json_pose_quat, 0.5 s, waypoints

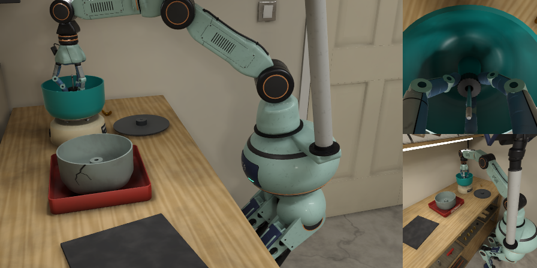R 587 -186 175, 0 0 -100, -100 -5 0, 31, tips 0 -25 146, 21 10 147, -18 14 146. Base. Camera 568 1246 585, -26 -89 -38, -96 28 0
{"arm": {"position": [0.587, -0.186, 0.175], "rotation": [0.000, 0.723, -0.691, 0.003], "gripper": 0.031, "thumb": [0.000, -0.025, 0.146], "index": [0.021, 0.010, 0.147], "middle": [-0.018, 0.014, 0.146]}, "base": [0.000, 0.000, 0.000]}

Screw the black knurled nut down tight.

{"arm": {"position": [0.587, -0.185, 0.175], "rotation": [0.000, 0.650, -0.760, 0.002], "gripper": 0.045, "thumb": [0.000, -0.030, 0.147], "index": [0.027, 0.016, 0.147], "middle": [-0.025, 0.016, 0.146]}}
